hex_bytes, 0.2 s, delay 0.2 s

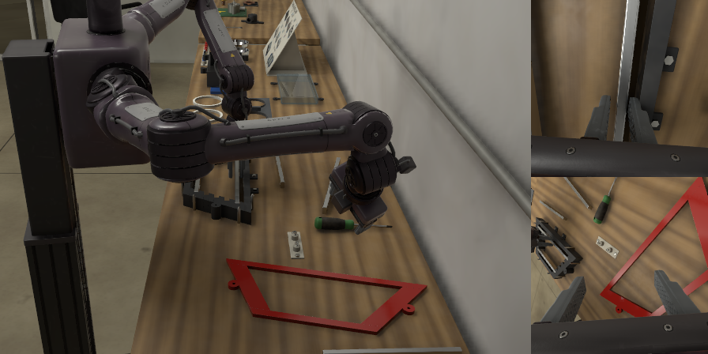R 172 591 1046, -4 73 68, 52 59 -61, 80. L -67 805 1622, 0 100 1, 100 0 4, 21. Base. Camera 845, 1 45 89, 100 -2 0

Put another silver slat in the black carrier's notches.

80480480280080080045F800800800800800800DC5800800800
